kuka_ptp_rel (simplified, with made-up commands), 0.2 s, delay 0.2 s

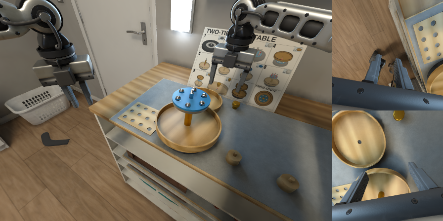R joints 101 35 -94 71 -82 95 -108, 543 -226 165, 0 0 -100, -59 -81 0, 81. L joints 112 46 -104 97 -75 90 -114, 460 220 171, 0 0 -100, 30 -95 0, 27. Torso joints 391. Base. Camera 124 -4 422, 75 -4 -66, -5 -100 0

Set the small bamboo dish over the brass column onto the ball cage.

R: PTP_REL {A1 -3.49, A2 -2.37, A3 -0.60, A4 -7.94, A5 -1.28, A6 -2.84, A7 -5.60}
R: GRIP(30.4)
L: PTP_REL {A1 0.02, A2 0.03, A3 0.00, A4 0.05, A5 0.00, A6 0.00, A7 0.02}
